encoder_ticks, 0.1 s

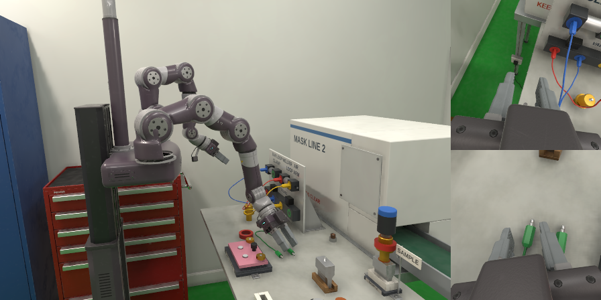R joints -15 73 35 61 86 -45 -16, 505 -235 29, 35 -64 -69, -87 -49 1, 39. L joints 25 -3 73 112 -16 -50 -1, 387 286 237, 74 10 -67, 14 -99 0, 33. Torso joints 896. Base. Camera 69 -1228 594, 21 96 -19, 98 -22 -3
1881,2884,2441,2744,3029,1536,1868,39,2329,2010,2881,3322,1862,1481,2041,33,896,0,0,2048

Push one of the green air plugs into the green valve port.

1884,2902,2437,2730,3025,1538,1868,39,2330,2010,2882,3322,1862,1481,2040,33,896,0,0,2048
